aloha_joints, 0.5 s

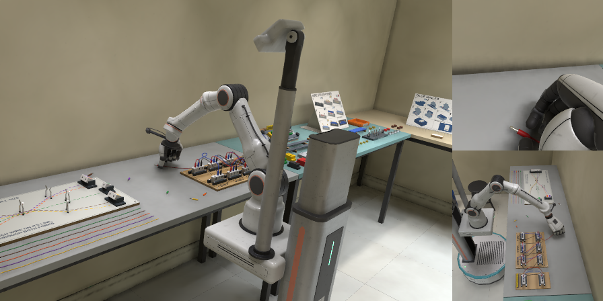R joints 6 36 91 -53 30 75, 784 -121 -3, 13 11 -99, 66 -75 0, 7, tips 24 46 154, 25 86 156, 9 62 105, -14 57 94, -31 56 84. Torso joints 414. Base. Camera -767 1263 785, 61 -73 -31, -74 -66 12
[0.108, 0.625, 1.593, -0.921, 0.518, 1.311, 0.05, 0.024, 0.046, 0.154, 0.025, 0.086, 0.156, 0.009, 0.062, 0.105, -0.014, 0.057, 0.094, -0.031, 0.056, 0.084, 0.414, 0.000, 0.000, 0.000]

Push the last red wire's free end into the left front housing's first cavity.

[0.108, 0.627, 1.594, -0.924, 0.514, 1.318, 0.00, 0.024, 0.051, 0.154, 0.025, 0.079, 0.156, 0.009, 0.062, 0.105, -0.014, 0.058, 0.093, -0.030, 0.055, 0.084, 0.414, 0.000, 0.000, 0.000]
